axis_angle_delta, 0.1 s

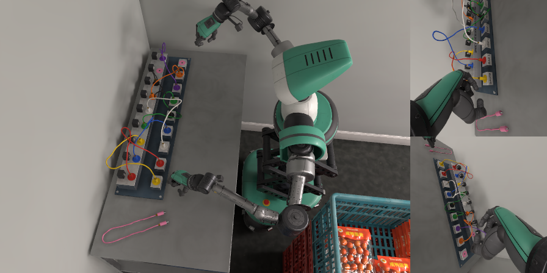R 478 -229 382, 15 -21 -97, 81 58 0, 11, tips 17 28 106, 17 66 108, 7 44 74, -10 40 66, -21 39 59. L 560 362 121, 47 29 -83, -56 83 -3, 12, tips 17 -28 106, 17 -66 108, 7 -43 74, -10 -40 66, -21 -39 59. Base. Camera 367 874 1412, 6 -51 -86, -100 -8 -2

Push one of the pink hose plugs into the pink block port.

right position: 0.1 0.0 0.0; rotation: -0.12 0.98 -0.13 0.1; gripper: 1.1; thumb: 0.0 0.0 0.0; index: 0.0 0.0 0.0; middle: 0.0 0.0 -0.1; ring: 0.0 0.0 0.0; little: -0.1 0.0 0.0
left position: 2.8 3.9 -1.3; rotation: -0.38 0.72 0.58 6.9; gripper: 1.2; thumb: 0.0 0.0 0.0; index: 0.0 -0.1 0.0; middle: 0.0 0.0 0.0; ring: 0.0 0.0 -0.1; little: 0.0 0.0 0.0
base: 0.0 0.0 0.0
